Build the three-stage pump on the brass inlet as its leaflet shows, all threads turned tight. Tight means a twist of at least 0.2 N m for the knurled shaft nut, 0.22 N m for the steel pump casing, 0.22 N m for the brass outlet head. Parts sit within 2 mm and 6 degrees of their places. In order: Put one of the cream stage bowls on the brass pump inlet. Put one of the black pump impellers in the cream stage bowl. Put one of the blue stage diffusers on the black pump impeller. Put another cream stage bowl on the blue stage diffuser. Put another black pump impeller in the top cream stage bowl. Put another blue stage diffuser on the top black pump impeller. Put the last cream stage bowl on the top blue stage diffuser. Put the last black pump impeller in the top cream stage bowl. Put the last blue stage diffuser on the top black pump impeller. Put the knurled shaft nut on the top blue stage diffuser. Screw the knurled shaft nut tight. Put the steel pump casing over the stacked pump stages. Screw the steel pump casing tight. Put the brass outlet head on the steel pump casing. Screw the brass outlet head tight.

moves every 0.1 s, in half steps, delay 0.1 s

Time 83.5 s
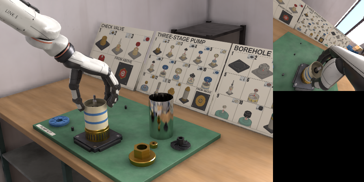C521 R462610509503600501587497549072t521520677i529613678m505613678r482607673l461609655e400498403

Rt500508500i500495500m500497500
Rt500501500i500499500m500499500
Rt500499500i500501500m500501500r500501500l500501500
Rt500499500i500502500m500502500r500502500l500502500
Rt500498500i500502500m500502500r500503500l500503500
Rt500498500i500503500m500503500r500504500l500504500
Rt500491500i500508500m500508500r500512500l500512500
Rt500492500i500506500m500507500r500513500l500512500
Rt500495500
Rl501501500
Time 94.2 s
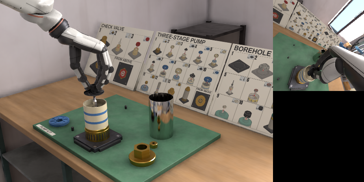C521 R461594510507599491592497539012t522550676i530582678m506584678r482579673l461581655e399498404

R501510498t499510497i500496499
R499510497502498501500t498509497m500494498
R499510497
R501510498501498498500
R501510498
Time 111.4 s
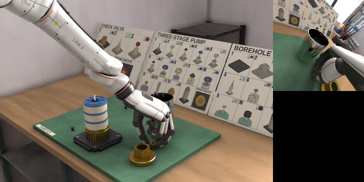C521 R509640495500600500600500502016t521546677i534584678m509583678r486557586l470557577e425509429

Rr500501496l500501497
R501494498
R501478498m499492497r499501497l500501497
R501448498
R499416497t501517495r499502498
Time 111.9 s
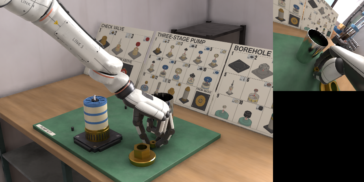C521 R509638495500600500600500502016t521547677i534585678m509584678r486559581l469559573e424508428

R496390499500498500500
R494378500499492502500
R487384501499476502500
R473406505499456502500
R465434508499444502500
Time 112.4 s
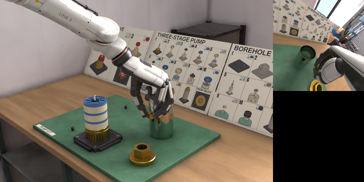C521 R507611496501600500599499511016t521547677i534585678m509584678r485560579l469559572e414501416

R465458508502444501500
R467472507502448501500
R470480506501452503500
R472486507501456503500
R474490505502458501500
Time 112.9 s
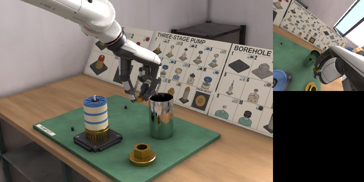C521 R498599498501600499580500560016t521547677i534585678m509584678r485560579l469559572e406498405

R472492507502458501500
R472492507501456503500
R472492507501454503500
R471492508503452503500
R467494509504448501500
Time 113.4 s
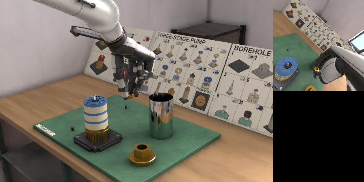C521 R491598500501600499553501585016t521547677i534585678m509584678r485560579l469559572e406498404

R467494509502446501500m500491496r500501500
R462492509501440503500
R460492511500436504500
R460494511501436503500
R460492511501436503500
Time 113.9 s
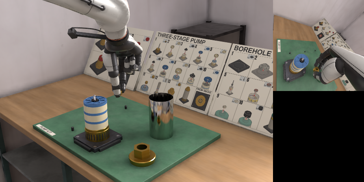C521 R481596503502600499502501600016t521547677i534585678m509584678r486561580l469559572e410499407

R460492511500436504500
R460494511499436504500
R460494511499436504500t502516496i498491497
R460494509499438504500
R459494508499438504500
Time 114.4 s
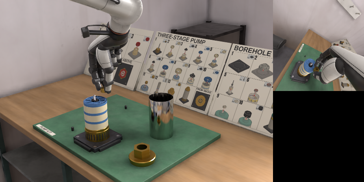C521 R471594506502600500444501583016t521547677i534585678m509583678r486561580l469559572e418502415

R465502508499446504500
R476514506497462503500
R486518503497478501500
hold
hold
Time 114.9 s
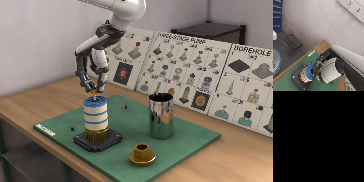C521 R463596508502600500415501553016t522546677i534585678m509583678r486561580l469559572e424506423

R500498496499500502500
hold
Rt502515496i499493498
R498500499
R498504499
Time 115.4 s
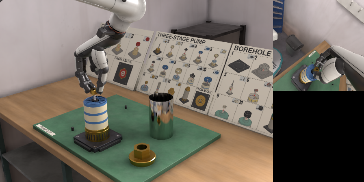C521 R463596508501600499415501552016t522546677i534585678m509583678r486561580l469559572e424506423

R497508501
R497508501501500503500t500511497i499495498m499494497
R497508501
R498508499
R498510499t500512497i499494498
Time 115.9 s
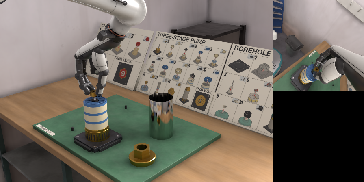C521 R463599509499600500415500552016t522546677i534585678m509583677r486561580l469559572e425507424

R499510497
R499510497
R499508497t501513496m500493497
R499498497t501516495i498493498m500493497
Rt501517495m500492497
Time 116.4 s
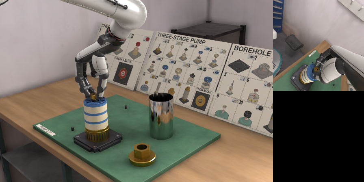C521 R462601509499600500415500552016t522546677i534584678m509582677r486561580l469559572e425507425

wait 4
R499498497500520500500t501514496i499494498m499493497
R499498497498542499500t501512497m499494497
R498498495501566498500t501514496
R498498495501586496500t501517496i499493498m500492497
R498498495501590496500t501518495i499492498m500492497
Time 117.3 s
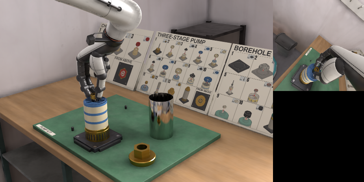C521 R462601509499600498441501581016t521546677i534584678m508582677r486561580l469559572e416501415

R498498495503578499500t502517495
R498498495503572497500m500491496
R497498497501560496500
R495498496501548496500
R497498497501542498500
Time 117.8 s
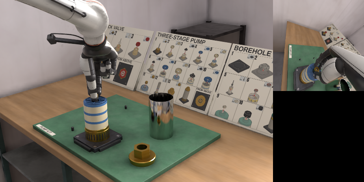C521 R462601509499600499500501600016t520546677i534584678m509583677r486561580l469559572e404498404

R497498497501540498500
R495500496499540497500
R495500496499538497500
R497498497501538498500
R496500499500536500500t504516496i498492497
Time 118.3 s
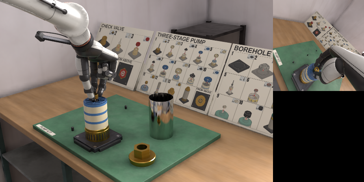C521 R462601509500600499538500592016t520547677i534584678m509583677r486561580l469559572e399497398

R496500499498534499500
R494498498498536499500
R494498498499536497500
R496500499499540497500
R496500500500544500500
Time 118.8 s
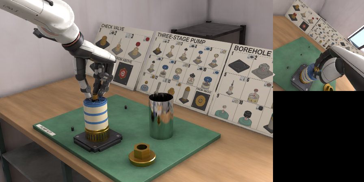C521 R462601509500600500570500571016t521547677i534585678m509583677r486561580l469559572e397497397

R496500500500546500500
R496498500498548499500
R496498500498554499500
R497500501498570499500
R497500503498590499500
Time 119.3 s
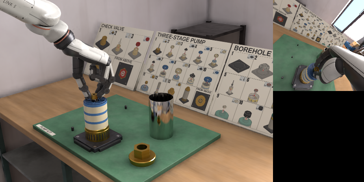C521 R462601509500600501595500531016t521547677i534585678m509583677r486561580l469559572e400498405

R497500503498600499500
R499500504498602499500
R499500504497602501500
R500500504497608501500
R501500503497608501500
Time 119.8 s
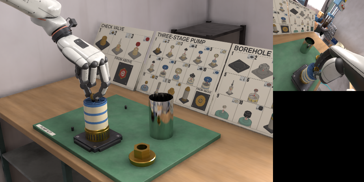C521 R462601509501600501585499448016t521547677i534585678m509583677r486561580l469559572e405503426

R501500503499606502500
R501500503499594502500
R504500501499574502500
R502500501501546503500
R502500501501518503500
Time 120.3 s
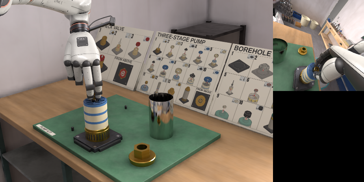C521 R462601509502600499513499401016t521547677i534585678m509583677r486561580l469559572e416516447

hold
hold
R501498498500500500500
hold
hold
hold
R501498498
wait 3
R501498498500498500500t502512496i498492497m499492496
R502500501500494500500t501505499i499497499m500497499
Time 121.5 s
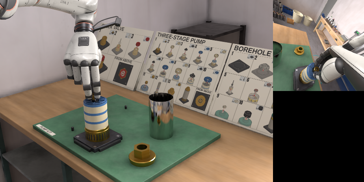C521 R462601509501600499504499400016t522547677i534585678m509583677r486561580l469559572e418517448

R502500501502480501500t500499500i500501500m500501500r501500500l499500500
R500498500502464501500i500501500
R501498498500436500500t500498500i500501500m500501500
R501500498500412500500t500497500i500501500m500502500r499500500l501500500
R499496497501402498500t500494500i500505500m500505500r499499501l501499501
